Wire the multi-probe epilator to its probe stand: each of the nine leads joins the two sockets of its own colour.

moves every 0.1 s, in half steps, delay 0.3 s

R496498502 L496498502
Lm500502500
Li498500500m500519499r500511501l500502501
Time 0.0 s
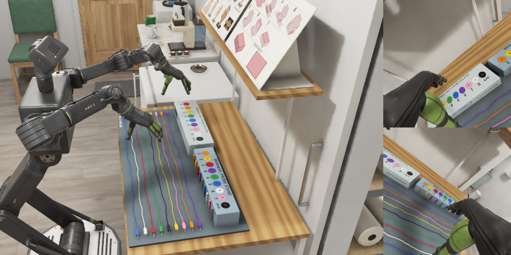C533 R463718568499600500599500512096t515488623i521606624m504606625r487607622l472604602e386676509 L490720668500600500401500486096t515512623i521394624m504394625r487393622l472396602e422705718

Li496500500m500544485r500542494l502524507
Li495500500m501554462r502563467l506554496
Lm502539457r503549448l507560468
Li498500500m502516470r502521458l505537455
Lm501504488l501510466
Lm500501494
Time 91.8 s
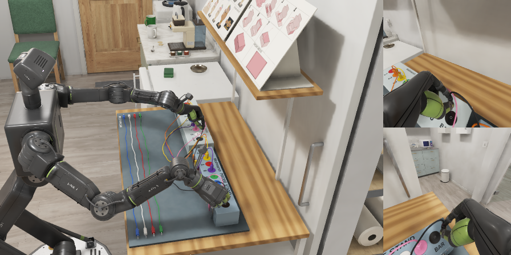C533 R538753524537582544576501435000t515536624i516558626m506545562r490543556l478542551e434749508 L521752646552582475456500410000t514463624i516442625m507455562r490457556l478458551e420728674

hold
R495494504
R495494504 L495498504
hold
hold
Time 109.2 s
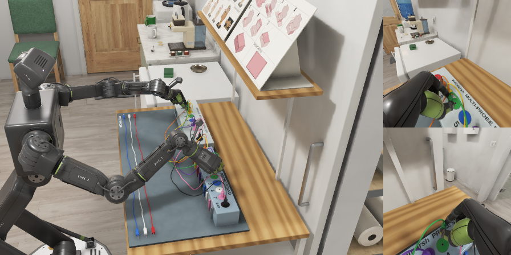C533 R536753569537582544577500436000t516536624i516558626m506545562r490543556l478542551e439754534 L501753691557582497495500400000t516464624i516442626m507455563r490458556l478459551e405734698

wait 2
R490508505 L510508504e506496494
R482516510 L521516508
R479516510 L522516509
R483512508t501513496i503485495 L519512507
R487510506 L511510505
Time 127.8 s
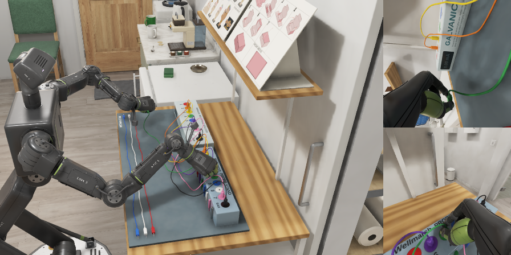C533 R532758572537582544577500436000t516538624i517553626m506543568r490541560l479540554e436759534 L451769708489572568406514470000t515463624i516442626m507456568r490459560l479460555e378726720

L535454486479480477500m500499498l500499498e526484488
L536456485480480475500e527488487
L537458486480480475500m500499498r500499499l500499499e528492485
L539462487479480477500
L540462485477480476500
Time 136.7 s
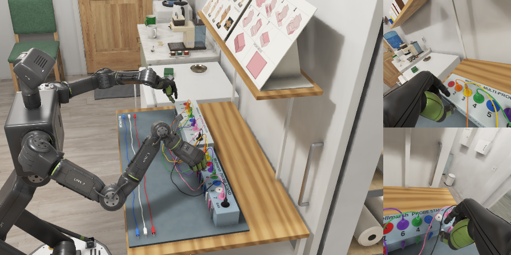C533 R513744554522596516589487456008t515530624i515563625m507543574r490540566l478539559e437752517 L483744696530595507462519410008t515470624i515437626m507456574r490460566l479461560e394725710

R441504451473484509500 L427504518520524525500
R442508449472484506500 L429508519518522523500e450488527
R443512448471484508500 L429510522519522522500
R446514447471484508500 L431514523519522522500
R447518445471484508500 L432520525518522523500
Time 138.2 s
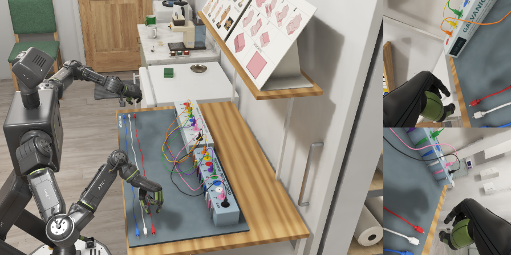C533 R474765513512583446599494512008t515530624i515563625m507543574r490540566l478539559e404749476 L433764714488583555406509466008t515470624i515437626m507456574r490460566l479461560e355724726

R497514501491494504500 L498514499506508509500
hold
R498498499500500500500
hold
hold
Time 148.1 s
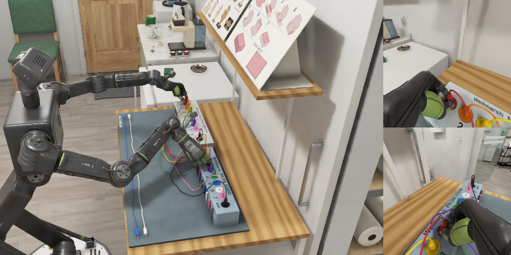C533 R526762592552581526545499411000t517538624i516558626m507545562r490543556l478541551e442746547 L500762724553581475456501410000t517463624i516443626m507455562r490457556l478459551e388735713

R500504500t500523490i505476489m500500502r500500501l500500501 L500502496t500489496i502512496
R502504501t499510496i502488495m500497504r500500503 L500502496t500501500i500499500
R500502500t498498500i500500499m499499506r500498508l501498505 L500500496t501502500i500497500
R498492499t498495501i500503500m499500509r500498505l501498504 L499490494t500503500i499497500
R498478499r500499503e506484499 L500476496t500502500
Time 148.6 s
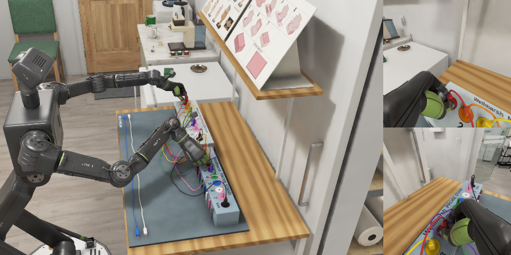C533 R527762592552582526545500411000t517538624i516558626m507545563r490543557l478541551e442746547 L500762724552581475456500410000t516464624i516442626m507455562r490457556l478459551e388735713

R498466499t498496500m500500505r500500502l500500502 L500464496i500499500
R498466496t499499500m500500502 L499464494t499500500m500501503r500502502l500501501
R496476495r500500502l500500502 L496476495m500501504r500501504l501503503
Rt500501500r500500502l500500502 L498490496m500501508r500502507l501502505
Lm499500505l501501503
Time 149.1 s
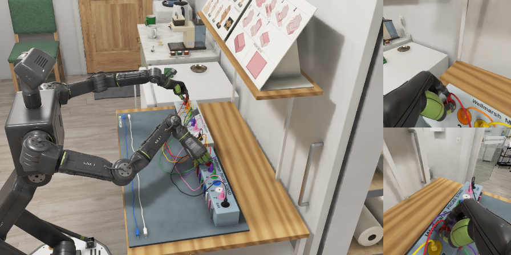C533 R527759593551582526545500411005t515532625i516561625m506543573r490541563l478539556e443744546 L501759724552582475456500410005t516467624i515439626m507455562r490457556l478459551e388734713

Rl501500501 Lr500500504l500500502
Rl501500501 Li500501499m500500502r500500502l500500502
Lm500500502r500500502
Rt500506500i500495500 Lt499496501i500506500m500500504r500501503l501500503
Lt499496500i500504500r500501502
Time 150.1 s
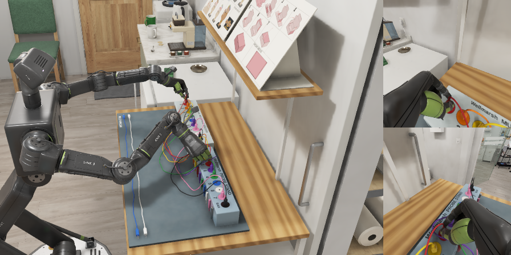C533 R527756592551582526545500411000t515538625i516557626m506543574r490541566l479539559e444742547 L501756724552582475456500410000t515463625i516444626m506456574r490460566l479461559e389733713

Rm500500497r500500497 Lm500500497r500500497l500500498
R498506499i501492498m500500497r500500497l500500497 L498506496t501490498m500500497r500500497l500500497
R498520499m500500497r500500497 L498520496i501506498m500500497r500500497l500500498
R500530500t500508498m500500497r500500497l500501498 L499530497t501488497i501507498m500500497l500499498e502508497
R504536500r500501498l500501498 L504538498t500487497r500499498e505504496
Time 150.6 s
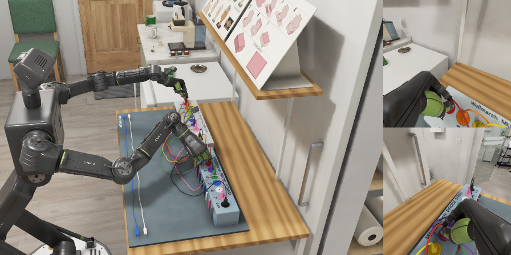C533 R527757592551582526545500411000t515539625i517555626m506543571r490541563l479539557e444743547 L501756724552582475456500410000t515464625i517449625m506456571r490460564l479461557e389733713

R506538499 L506540499m500500498e506508494
R503538495 L502540504r500499498l501500499
R502538494 L498542506
R499530497 L495540504
R500524500 L496526500
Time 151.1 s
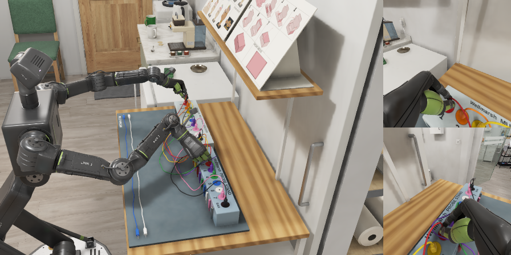C533 R526759592553581527546499411000t518539625i516553626m506543568r490541560l478540554e443744546 L500757723554580475456501410000t517463626i517449626m506456568r490459561l479460555e389733712

R503510502 L499512497
R505504503 L502506497
hold
hold
hold
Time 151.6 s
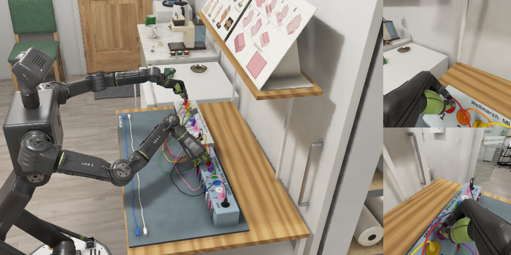C533 R526758592552581526545500411000t517539625i516554626m506543568r490541560l478540554e443744546 L500758724553581475456500410000t517462626i516448626m506456567r490459560l479460554e388733713

R502506501t499507498i501494498 L499506497t499491497i501507498
R502504501t499501499i500500499m500500502r500500502l500500502 L499504497t498497498i500500499m500500503r500500502l500500502
R500502500t499494499i499506499m500500505r500498503l500499504 Lt498504499i499492500m500500506r500501505
R498500499t499492499i499508499m500500502r500498504 L497500498t498506499i498487501m500500506
R493492496497498501500t499491500i499508500m500500502r500499503l501499503 L493494500502502504500t499507499i499487499r500500504l500500502
R485476490493494503500t499495500i499506500m500500502 L486482503505504503500i499493499r500500502
R473454483490490505500t500499500i500502500r500501501 L478462505510506506500i500499499l500500502
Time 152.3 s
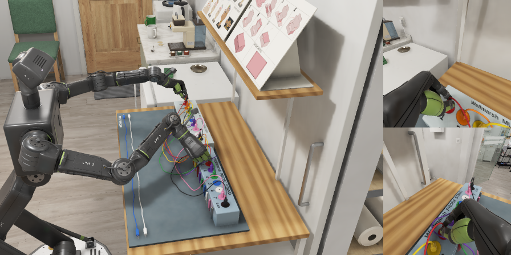C533 R527758592551582526545500411000t516538624i516556626m506543571r490541562l478540556e443743547 L501758724552581475456500410000t516464625i516447626m506456570r490459562l479460556e389733713

R464440475483484508500i500499500 L470448507516510512500t499500500i500501500
R454444461476480511500i500499500r500500501e510472459 L458444502521514516500t500499500i500502500
R446456447473478513500 L447450502523516517500i500501500l500501501
R441472436473476513500 L437462495524518518500
R438482433473476513500 L431474489524518518500
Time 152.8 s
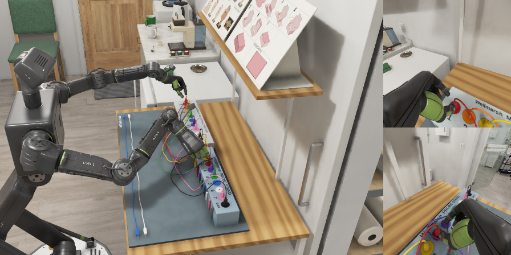C533 R522751590546586522552495415008t515531624i515563625m506544574r490540565l479539559e444741543 L496752726546586478452503412009t515470624i515436625m506456574r490460566l478460558e387729714

R438490430473476513500e490492425 L427486485523516519500
R441494429473478513500e489468413 L428490483522516518500e457484515
R442498428473478513500e482452406 L429494481522516518500e457484520
R442500428474478514500e476456411 L427498480522516518500
R443504426473476516500e470466420 L426502479523516519500
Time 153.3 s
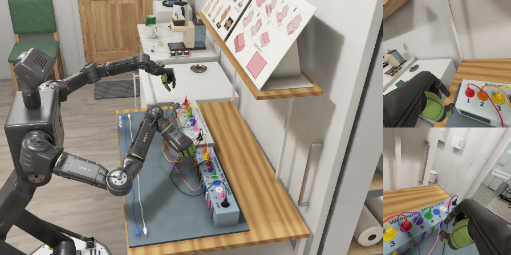C533 R506744573532594508570482431007t515531624i515563625m506544574r490540566l479539559e443738524 L479744725528596493438513423008t515469624i515437625m506456574r490460566l478461559e377725720

R444506427473476513500e463462417 L427504480523518519500
R447508426473478513500e457454418 L427506480522518518500
R448510425474478514500e451464424 L427508480523516517500
R451514424474478514500 L427514480524516518500
R454516423473476513500 L429516481523516519500
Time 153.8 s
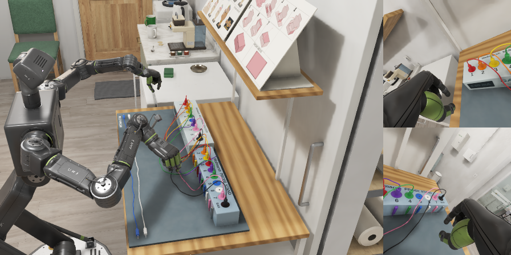C533 R490745553521597488585476454007t515531624i515563625m506544574r490540566l479539559e436727500 L459744721512599511424516437008t515469624i515437625m506456574r490460566l478461559e365722724

R457522423473476513500 L431522482522516518500
R458524421473478513500 L432528481522516518500
R458528424473478513500 L438536482522516518500
R461536428473478513500 L444546484522516518500
R469552437473478513500 L458558488522516518500
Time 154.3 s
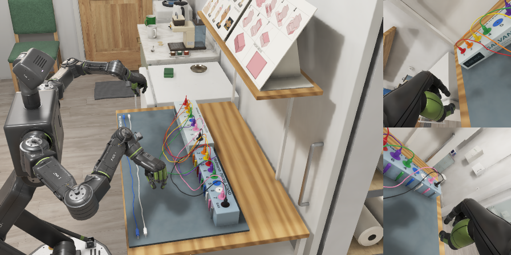C533 R477749531514593467596479480007t515531624i515563625m506544574r490540566l479539559e421722481 L439748716499595532413515452008t515469624i515437625m506456574r490460566l478461559e353721726

R474566451473478513500 L475568491523516519500
R484568473474476512500 L490564494523516517500
R495566492475478513500 L496558495523516517500
R499552502478482512500 L499544497519514515500
R501536503483486508500 L501530498514510511500
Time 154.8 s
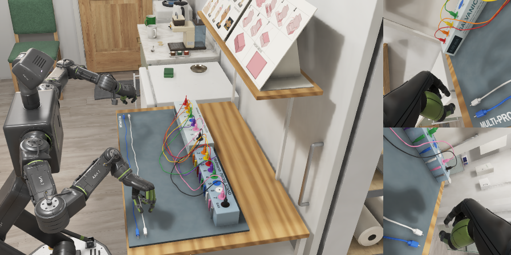C533 R468761513512584447599489505007t515531624i515563625m506544574r490540566l479539559e403723469 L426762713490585552405508469008t515469624i515437625m506456574r490460566l478461559e347723727

R499518502491492504500 L498514499507506507500
L497504498
R496498500
hold
hold
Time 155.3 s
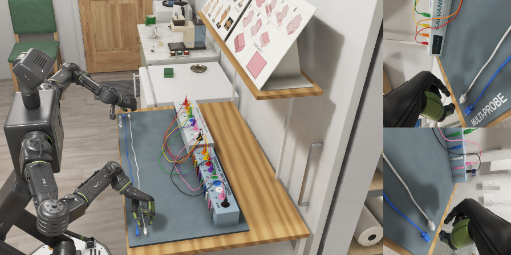C533 R467774512514574435598500521007t515531624i515563625m506544574r490540566l479539559e404726469 L426773713486575565402500480008t515469624i515437625m506456574r490460566l478461559e351727726

hold
R500498500 L501498503
R501498503 L500498504
hold
hold
R498498499
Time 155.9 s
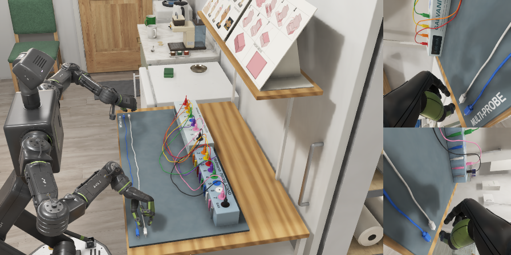C533 R467774512514574435598500521007t515531624i515563625m506544574r490540566l479539559e404726469 L426773713487575565402500480008t515469624i515437625m506456574r490460566l478461559e351727726

hold
R498506499491500499500 L498508496509500501500
R498522499479500496500 L497524493521500504500e534514495
R497534501473498495500 L498534492527500505500
R499538502471498493500 L499536494527502505500
R502528501477500495500 L500530496521502504500
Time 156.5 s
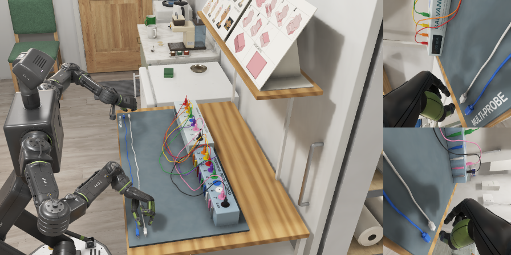C533 R467775512514571431598500521007t515531624i515563625m506544574r490540566l479539559e407728471 L426774713486571569402500480008t515469624i515437625m506456574r490460566l478461559e354728726

R505512503 L507512500511500502500
R505506503 L507506500
R502512501 L502510501
R500512500 L498512499
hold
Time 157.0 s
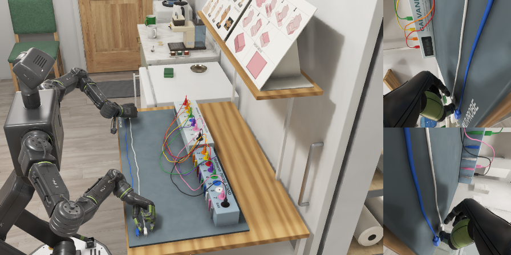C533 R468781512517557420598500521008t515530624i515563625m506544574r490540566l479539559e412732475 L427781713484558580402500481008t515469624i515437625m506456574r490460566l478461559e361733724

R498504499
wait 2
R498502499t501504500i500496500 Lt501495500i501504500
R498500499 L498500499
Rt501504500i501495500 Li501505500
R497500498t500504500i501494500 Lt500495500i501506500
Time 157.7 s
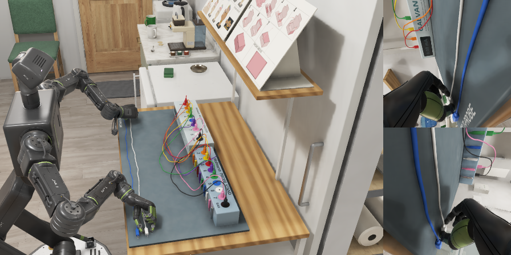C533 R469783512517557420598500521007t514531624i515563625m506544574r490540566l479539559e412733476 L427782713484557580402500480008t515469624i515437625m506456574r490460566l478461559e361734724

Rt500504500i501493499 Lt500495500i501507500
R497498498t500499500i501492499 L496500500t500500499i501508500
R497488498504502498500t501508497i502487495m500500499r500500499l500500499 L494486501497498498500t501490496i502513495m500500499r500500499l501500499
R498470496509506496500t502520492i504478490m500500497r500500497l500500498 L496468502494494494500t502480492i504522490m500500497r500500497l501500497
R498446496516512494500t503523491i504481491l501500497 L498442503488488485500t503473489i504523488
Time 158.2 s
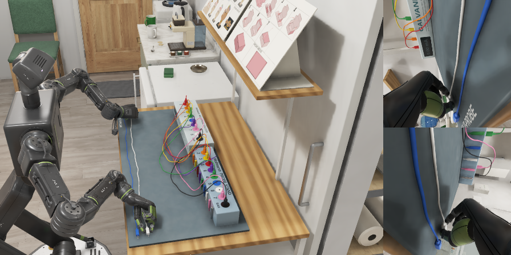C533 R469783512518557420598500521001t515536625i515560627m506544574r490540566l479539559e412733476 L427782713484558580402500481001t515464625i515440627m506456574r490460566l478461559e361734724

R501430498524516489500t502515495i502489496m500500497r500500497 L500424500484484480500t503481494i503515494m500500497r500500497l501500497
R511422505527518487500t502514496m500500497r500500497l501500497 L514420490481482478500t502486496i501511496m500500497r500500497
R524426511527518487500t503513496m500500497r500500497 L534428476479480477500i500512495m500500497l500499498
R540434518527520487500m500500497r500500497l500500498e526482514 L552440467479480477500t503487495i501513495m500500497r500500497l500500498
R553444524529520488500m500500497r500500497l500500498 L559448459479480477500m500500497l500500498e570498483
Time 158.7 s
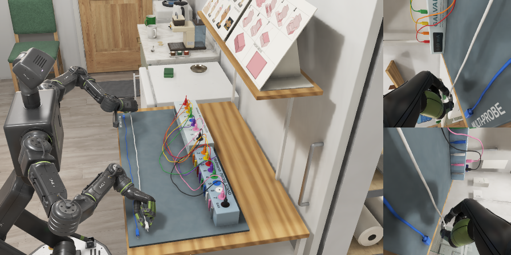C533 R469773512515565426599493513000t514536624i520557626m506544571r490540563l479539557e410730474 L427771713484565574404508473000t514463624i518443626m506456571r491460563l479461556e359730725

R558450527528520485500 L562454459480480475500m500500497r499500497l500499498e574496476
R558452527528520485500t503513496m500500497r499501498l500501498 L560458458480480475500e572496472
R558454527528518485500 L559460455480480475500m500500497r500499498l500499499e568484472
R557456529528518485500 L560462453480480475500e568468467
R559458530528520485500m500501498r500501499l500501499 L562464454480480475500m500499498r500499499l500499499e565464465
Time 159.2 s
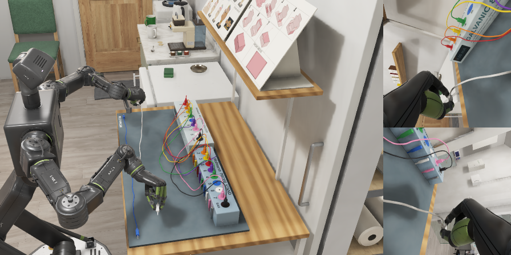C533 R482756519512583445597479489000t515536624i516557626m506544566r491539558l479539553e419726480 L443755702489583555415521451000t515463624i516442626m506456566r490460558l479460553e378728719

R561460531528520485500 L562468454480482475500t503485495i503514495r499499499e559472464
R561462531528518485500 L563470452478482474500t502487496i502513496e556480460
R560464533528518485500r500502499l500501499 L563474452478480474500t502485495i502514495r500498499e553478460
R560470536528520485500t503515495i502487495e521498527 L562480451479480477500t502487496i501513495e548468457
R559472537528520485500e535496553 L562482451480482475500t503484495i503516494e545460455
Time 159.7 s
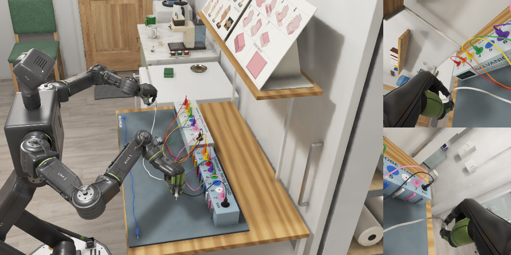C533 R499746528515593467590473465000t515536624i516557626m506545563r490541557l478541551e430725490 L461747689501593537432528432000t515463624i516442626m507455563r490459556l478459551e395721710

R560476540527520487500t503518494i502484494e536498559 L563484450478482474500t503481493i503519492e544468452
R561482541527518487500t503515495i502486495 L563490450478480474500t503479491i504521491e545488448
R563484540528518485500t503517494i503484494 L561496449480480475500t504476490i505524490e544504445
R563486535528520485500t503519492i504480492 L561498449480482475500t504474489i505526488
R566492530528520485500t503522491i504478491 L562502447478482474500t504473488i505528487
